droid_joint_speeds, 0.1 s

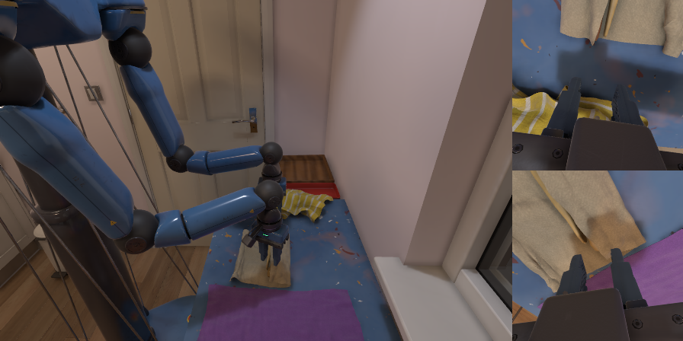R joints -23 12 87 0 -99 -41, 476 -46 894, 0 0 -100, 90 -44 0, 31. L joints -6 8 94 0 -102 -87, 482 173 906, 1 0 -100, -100 5 -1, 38. Torso joints 790. Base. Camera 494 -612 1504, -7 87 -48, 100 6 -5

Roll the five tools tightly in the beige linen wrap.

[-0.11, 0.06, -0.11, -0.01, 0.04, 0.83, 0.67, -0.02, 0.03, -0.03, -0.05, -0.09, 0.00, 0.56, 0.000, 0.000, 0.000, 0.00]
